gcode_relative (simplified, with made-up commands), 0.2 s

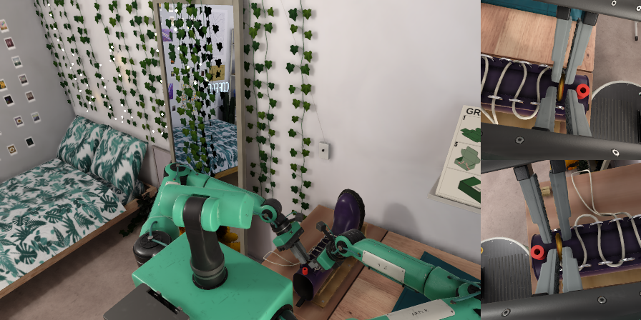R 500 -12 920, 0 61 -79, 100 -1 0, 6. L 499 25 923, 0 -66 -75, -100 0 -1, 13. Base. Camera -308 -469 1903, 63 58 -51, 63 -77 -10

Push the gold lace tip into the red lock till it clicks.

T1 G91 G1 X-0.5 Y1.8 Z-1.1 A-6.8 B-0.1 C0.0 S0.0
T2 G91 G1 X-0.6 Y8.3 Z2.1 A-7.0 B0.0 C0.0 S12.6
